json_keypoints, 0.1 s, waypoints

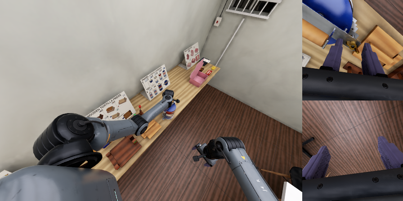R 515 -15 314, 0 0 -100, 0 100 0, 94. L 569 429 230, 0 0 -100, -75 -66 0, 39. Base. Head 60 54. Camera 197 63 1049, 29 51 -81, 87 -50 0
{"right": {"points": [515.3, -15.2, 434.2, 515.3, -72.2, 314.2, 515.3, 41.8, 314.2]}, "left": {"points": [568.3, 429.8, 349.7, 546.7, 409.9, 229.7, 590.8, 448.8, 229.7]}, "base": [0.0, 0.0, 0.000], "head": [1.047, 0.943]}

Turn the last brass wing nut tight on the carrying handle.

{"right": {"points": [515.2, -15.3, 433.6, 515.1, -72.3, 313.6, 515.1, 41.7, 313.6]}, "left": {"points": [568.7, 429.3, 349.9, 567.2, 419.6, 229.9, 570.0, 439.4, 229.9]}, "base": [0.1, -0.4, 0.001], "head": [1.046, 0.943]}
